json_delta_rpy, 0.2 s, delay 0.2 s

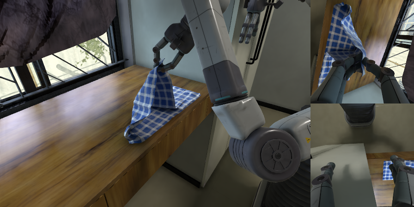R 490 22 1087, 0 0 -100, 0 100 0, 126, tips 0 -75 146, 12 74 147, -12 74 147. L 659 419 1044, 58 17 -80, 77 23 60, 0, tips 0 7 147, 12 -5 147, -12 -5 148. Camera 310 869 1250, 54 -66 -53, -78 -62 -2

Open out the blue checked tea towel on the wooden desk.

{"right": {"position": {"x": 0.0, "y": -0.1, "z": 0.0}}, "left": {"position": {"x": 38.0, "y": 22.8, "z": -0.1}, "rotation": {"roll": -0.4, "pitch": 0.2, "yaw": 4.3}}}
